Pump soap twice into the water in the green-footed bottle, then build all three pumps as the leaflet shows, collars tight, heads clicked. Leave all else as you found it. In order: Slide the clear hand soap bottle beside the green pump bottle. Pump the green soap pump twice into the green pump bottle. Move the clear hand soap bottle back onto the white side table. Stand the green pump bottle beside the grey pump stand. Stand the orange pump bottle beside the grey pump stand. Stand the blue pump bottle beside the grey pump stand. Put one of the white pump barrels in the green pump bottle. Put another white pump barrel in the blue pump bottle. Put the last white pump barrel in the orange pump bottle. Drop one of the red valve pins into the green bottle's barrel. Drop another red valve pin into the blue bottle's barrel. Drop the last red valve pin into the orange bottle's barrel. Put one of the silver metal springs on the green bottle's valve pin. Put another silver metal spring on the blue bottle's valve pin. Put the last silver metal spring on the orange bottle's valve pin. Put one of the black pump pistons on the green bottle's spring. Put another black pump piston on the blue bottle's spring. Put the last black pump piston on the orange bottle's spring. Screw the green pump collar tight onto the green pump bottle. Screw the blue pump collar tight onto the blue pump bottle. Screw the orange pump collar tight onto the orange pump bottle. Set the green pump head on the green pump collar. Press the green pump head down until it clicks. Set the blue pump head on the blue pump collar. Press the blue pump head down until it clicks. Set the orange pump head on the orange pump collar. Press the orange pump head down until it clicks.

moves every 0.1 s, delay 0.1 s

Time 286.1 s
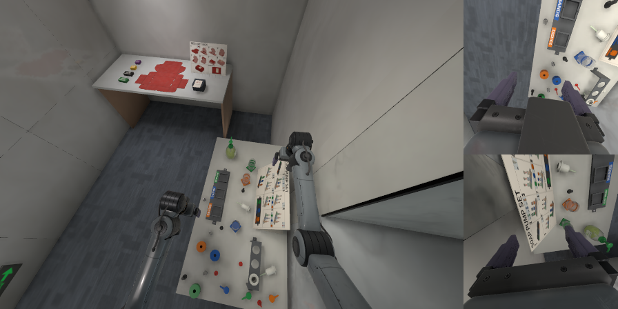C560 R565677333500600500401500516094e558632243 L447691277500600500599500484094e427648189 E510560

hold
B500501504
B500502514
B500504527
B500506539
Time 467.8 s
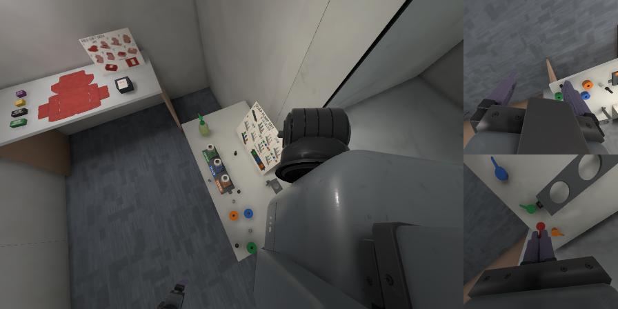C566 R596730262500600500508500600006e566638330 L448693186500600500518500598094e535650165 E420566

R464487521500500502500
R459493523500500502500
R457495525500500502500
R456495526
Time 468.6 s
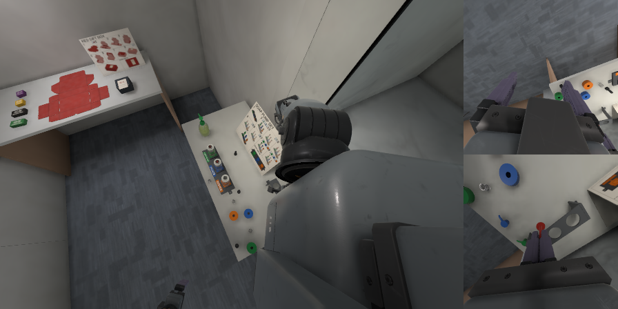C566 R560721283495600500508500600006e554622356 L448693186500600500518500598094e535650165 E420566

R457495526500500501500
R457495526500500501500
R457495526500500501500
R456495525500500502500
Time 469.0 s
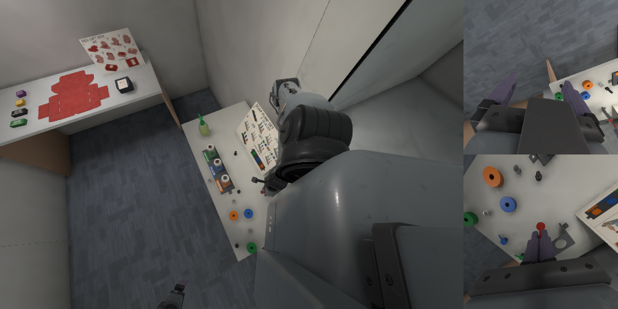C566 R541719295494600501508500600006e548609365 L448693186500600500518500598094e535650165 E420566

R457496526
R457496526
R457495526500500501500
R457495526
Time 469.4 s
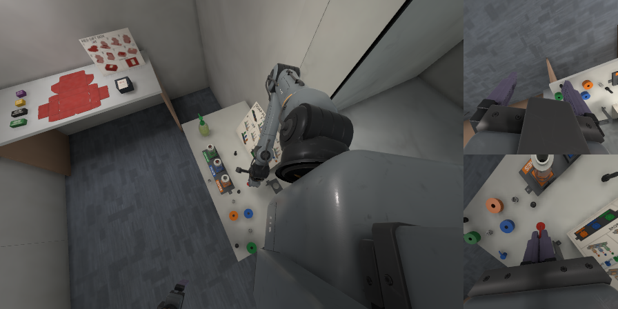C566 R521717307491600501508500600006e544601370 L448693186500600500518500598094e535650165 E420566

R459496525500500501500
R463496522
R470497518500499501500e489495502
R477499512
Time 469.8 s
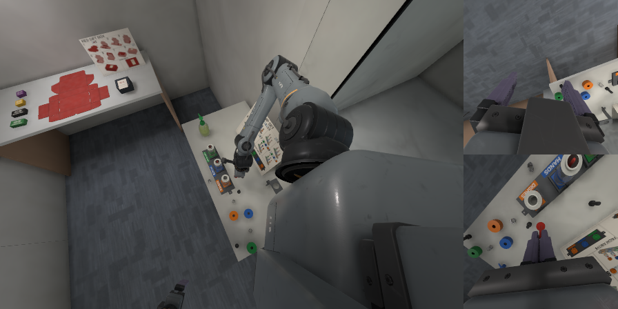C566 R501715319489599500508500600006e538596372 L448693186500600500518500598094e535650165 E420566

R485501509
R492503505
R497506502
R499506500
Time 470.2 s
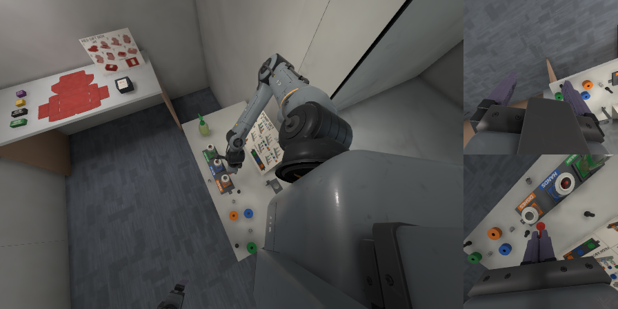C566 R496715322489599500508500600006e536596372 L448693186500600500518500598094e535650165 E420566

R500504499
R501503499
hold
R501501500
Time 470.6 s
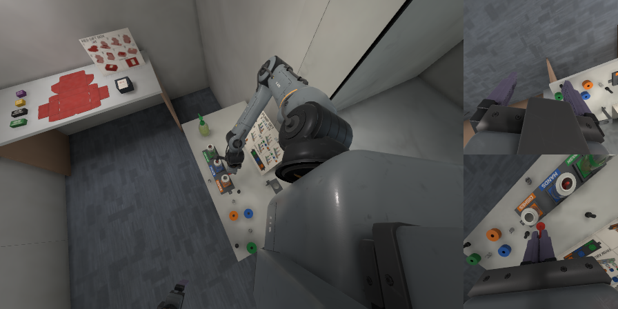C566 R495717322489599501508500600006e536598372 L448693186500600500518500598094e535650165 E420566

hold
hold
hold
R494502495
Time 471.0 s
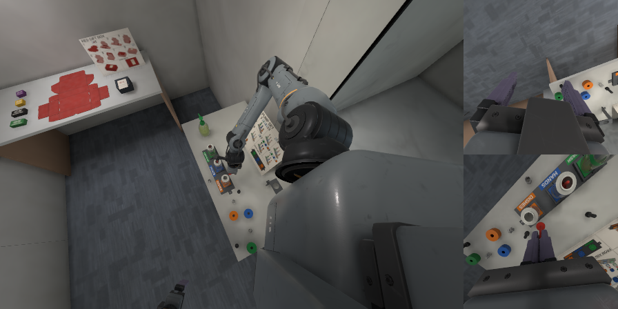C566 R495717322489599500507500600006e536598372 L448693186500600500518500598094e535650165 E420566

R488503489
R485503487
R486504489
R490504492
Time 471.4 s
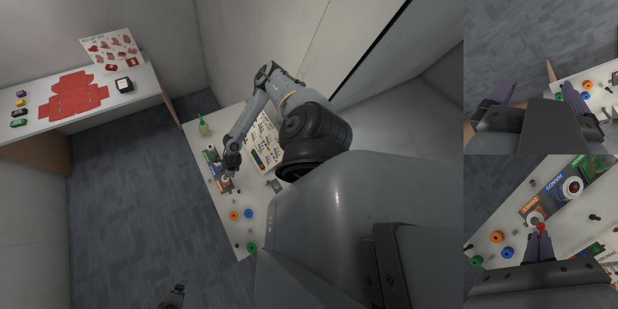C566 R491718318489599500507500600006e533602370 L448693186500600500518500598094e535650165 E420566

R495505495
R498506498
R500506500
R500504500
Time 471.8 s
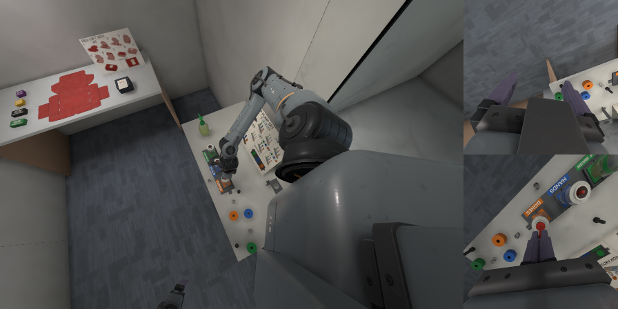C566 R488721316489599501508500600006e530605368 L448693186500600500518500598094e535650165 E420566

hold
R500500500
hold
R500501500
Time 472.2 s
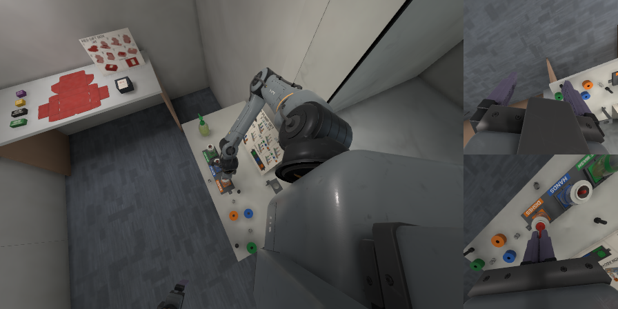C566 R488722316489599500507500600006e530606368 L448693186500600500518500598094e535650165 E420566

R498507500500500496500
R496513500500500492500
R495515500499501492500
R498517500499501494500
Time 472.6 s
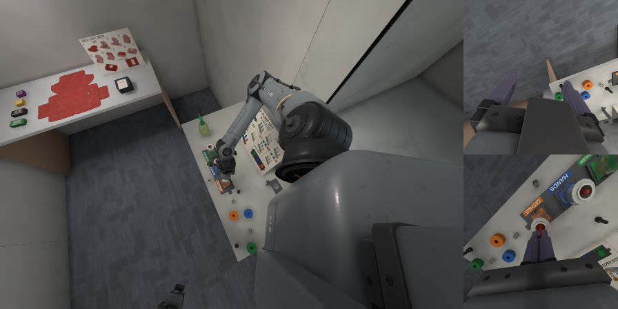C566 R487725316495600500507500600006e527608366 L448693186500600500518500598094e535650165 E420566

R499517501500500497500
R500515500500499499516
R500508500
R500502500
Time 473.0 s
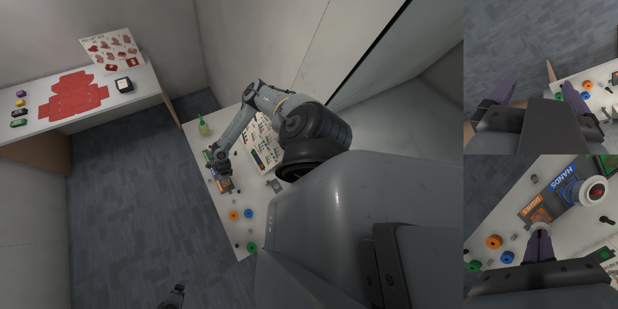C566 R487732316500600499508501600006e523613362 L448693186500600500518500598094e535650165 E420566

R500500500
hold
hold
hold
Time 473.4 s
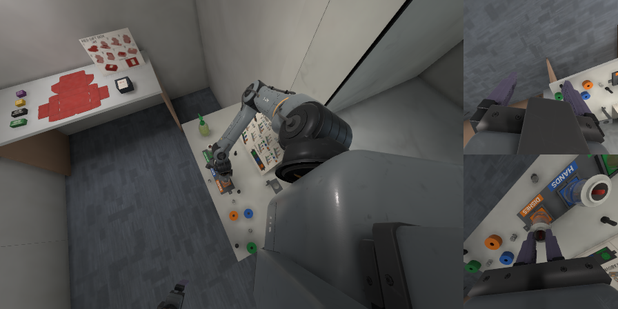C566 R487733316500600499508501600022e523614362 L448693186500600500518500598094e535650165 E420566

R500492500
R499484500500500500516
R493484502500499500500
R487490501500497500500
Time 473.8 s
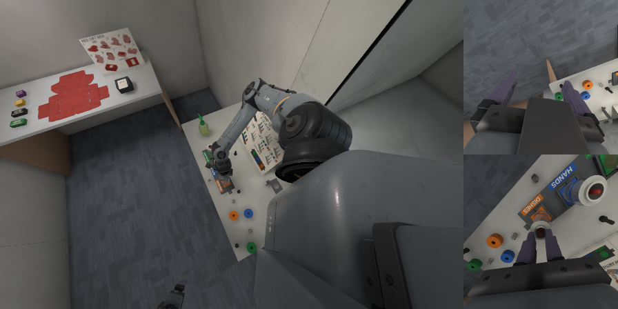C566 R487729316500600500508500600022e524612363 L448693186500600500518500598094e535650165 E420566

R483499501500495500500
R480508502500494500500
R476516502500494500500
R474523503501494500500
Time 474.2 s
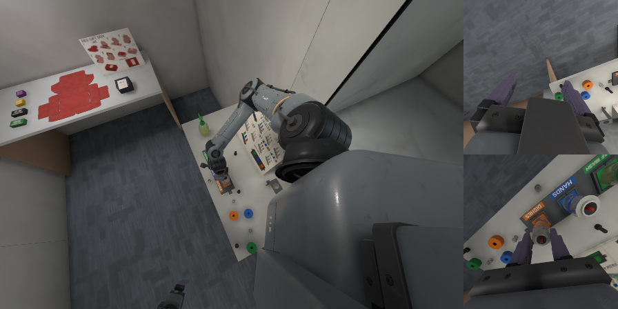C566 R480728317500600499501501600038e520612362 L448693186500600500518500598094e535650165 E420566

R472529503500493500500
R471532503500492500500
R473531503500493500500
R476527502500494501500
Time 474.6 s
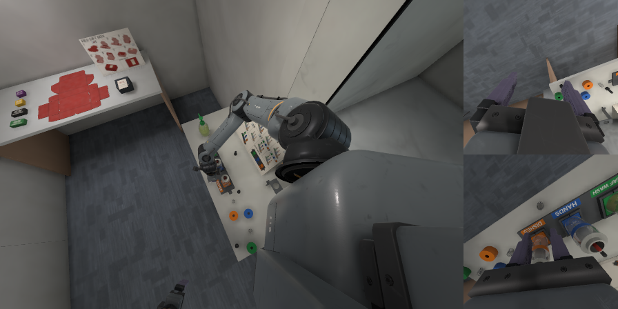C566 R468741318501600500490500599038e510620353 L448693186500600500518500598094e535650165 E420566

R482519502501495501500
R487512502501496500500
R493507501500498500500
R499504501
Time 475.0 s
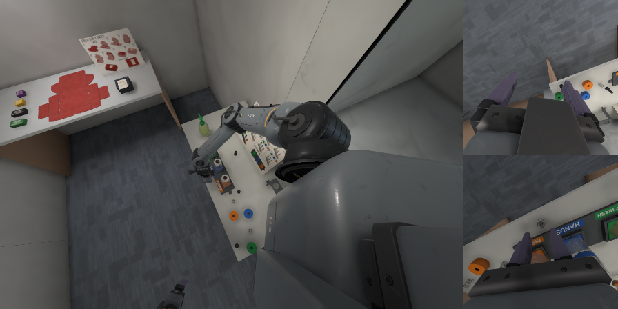C566 R459750319501600500482500598038e503625345 L448693186500600500518500598094e535650165 E420566

hold
hold
hold
R500510500
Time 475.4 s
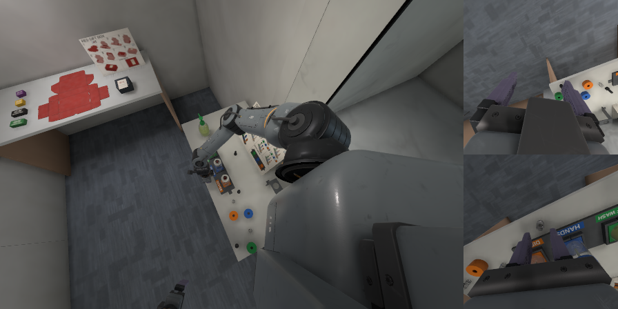C566 R459751319500600500482500598038e503625344 L448693186500600500518500598094e535650165 E420566

R500520499
R501522497
R500519499500500500497
R500516501
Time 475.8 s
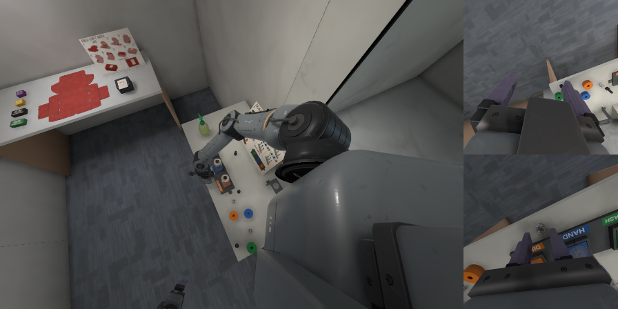C566 R459758319500600500482500598038e501629338 L448693186500600500518500598094e535650165 E420566

R499513500
R500507500
R501502500500500501497
hold
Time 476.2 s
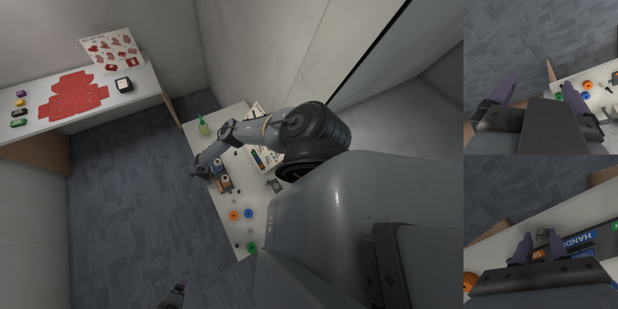C566 R459763319500600500482500598035e500632333 L448693186500600500518500598094e535650165 E420566

R500500500500500500497
hold
R499500500500500500497
hold
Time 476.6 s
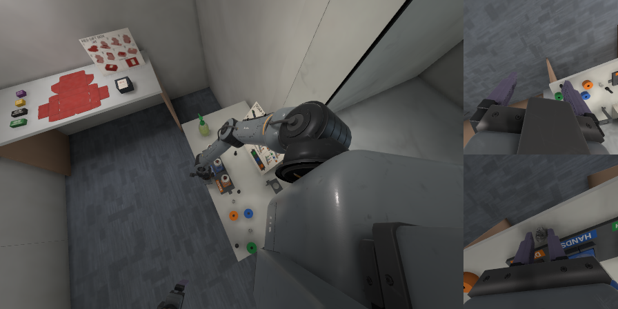C566 R459763319500600500482500598026e500632333 L448693186500600500518500598094e535650165 E420566

R500500500500500500497
hold
R500500500500500500497
hold
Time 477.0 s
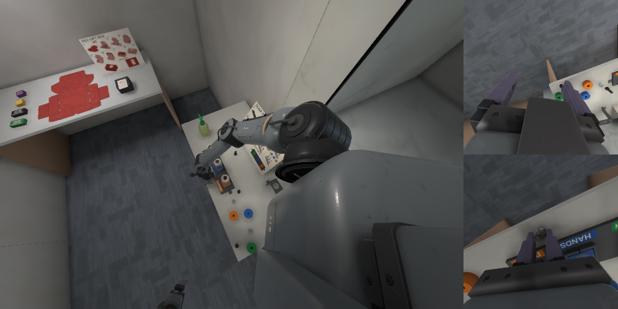C566 R459763319500600500482500598020e500632333 L448693186500600500518500598094e535650165 E420566

R500500500500500500497
hold
hold
hold
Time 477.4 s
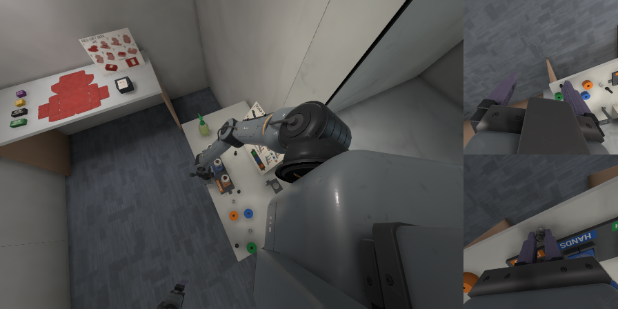C566 R459763319500600500482500598020e500632333 L448693186500600500518500598094e535650165 E420566

R500489500
R501478502
R501472508
R502471513
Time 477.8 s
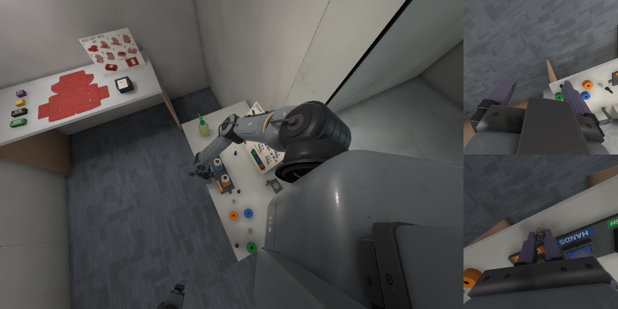C566 R459758319500600500482500598019e501629338 L448693186500600500518500598094e535650165 E420566

R503469520500500501500
R505468526
R506466530499500501500
R504463532
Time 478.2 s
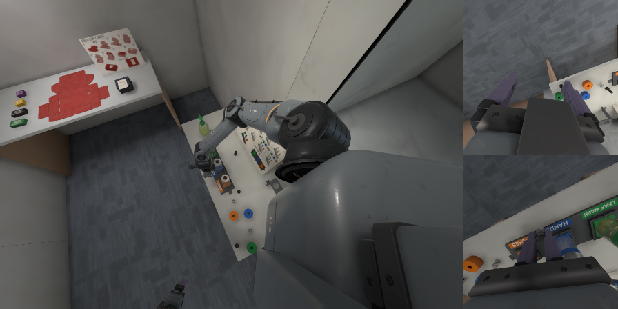C566 R461745328499600500482499598019e507620352 L448693186500600500518500598094e535650165 E420566

R506464535499500501500
R506467536
R507472539500500501500
R507477541500500502500
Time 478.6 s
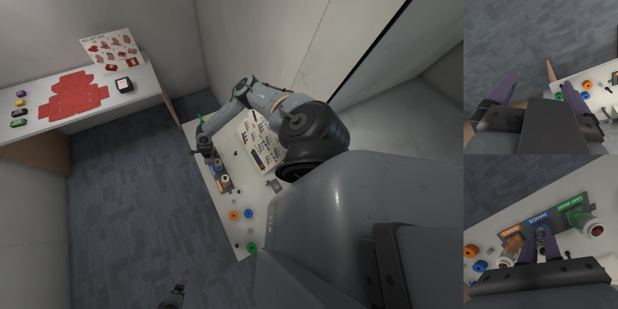C566 R463729343497600499482500598019e515607364 L448693186500600500518500598094e535650165 E420566

R507484539499500502500
R505490534
R504495525500500501500
R503498516500500501500
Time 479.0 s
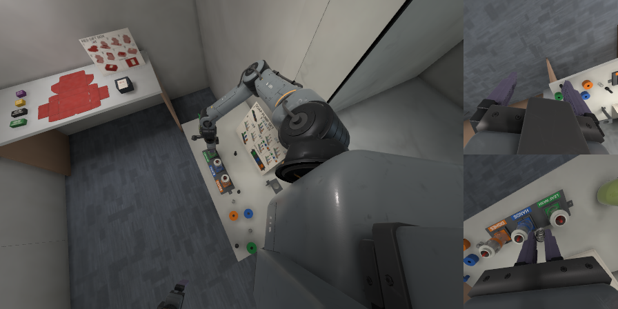C566 R466721360494600499482500598019e523599370 L448693186500600500518500598094e535650165 E420566

R502503508
R499505503
R499506499
R500504500
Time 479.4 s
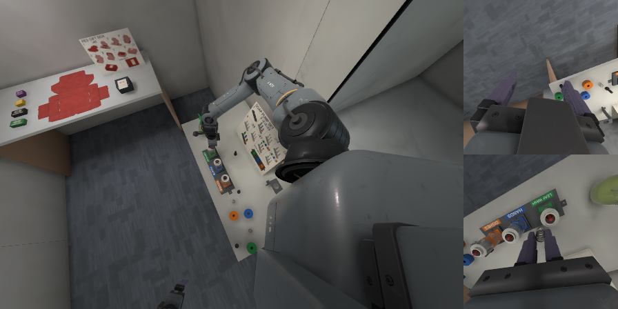C566 R467722364493600498482500598019e523599370 L448693186500600500518500598094e535650165 E420566

R501503501
R501502500
hold
R500501500
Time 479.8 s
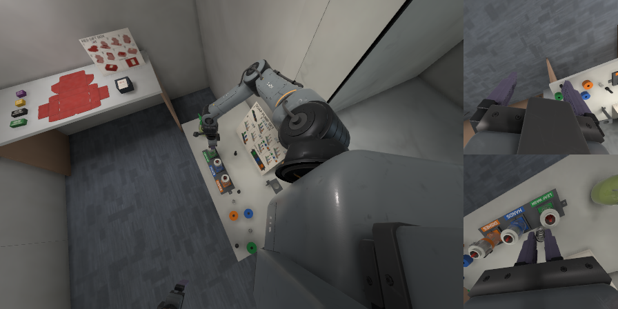C566 R467723364493600499482500598019e523600370 L448693186500600500518500598094e535650165 E420566

hold
hold
R494502506
R488504512
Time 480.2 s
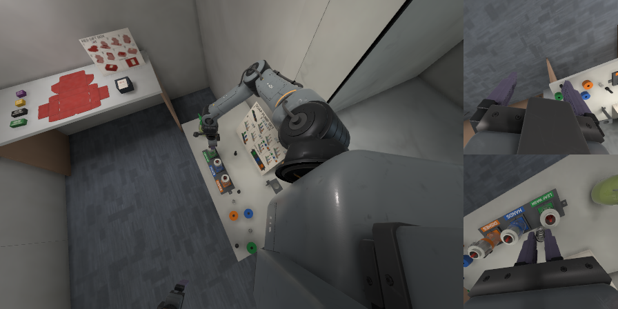C566 R467723364493600499482500598019e523600369 L448693186500600500518500598094e535650165 E420566

R486504513
R489504510
R494506506
R498509502
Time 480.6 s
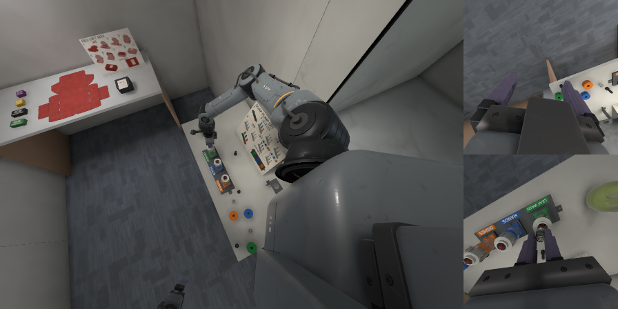C566 R462725369493600498482500598019e519602367 L448693186500600500518500598094e535650165 E420566

R500509500
R500508500
hold
hold
